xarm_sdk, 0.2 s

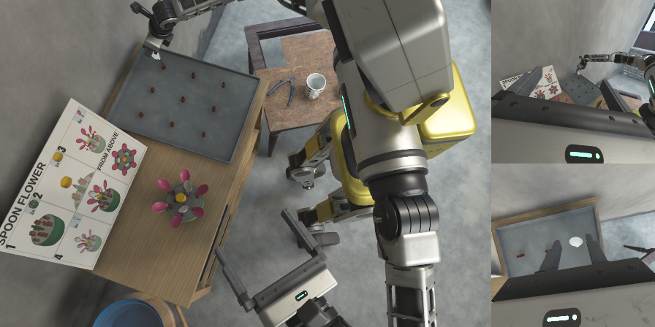R 575 -457 130, 40 -19 -90, -42 -91 0, 46. L 332 233 578, 43 -89 -16, -90 -40 -19, 110. Base. Camera 356 283 1113, -4 -29 -96, -99 12 0
right.set_servo_cartesian([574.6, -456.7, 129.9, 179.9, -26.5, -24.6])
right.set_gripper_position(358)
left.set_servo_cartesian([332.3, 233.4, 578.2, -131.1, -75.5, -114.2])
left.set_gripper_position(850)
base.move(0.0, 0.0, 0.0)

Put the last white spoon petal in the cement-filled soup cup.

right.set_servo_cartesian([574.4, -458.6, 129.8, 180.0, -26.4, -25.1])
left.set_servo_cartesian([332.2, 233.5, 578.2, -131.0, -75.5, -114.2])
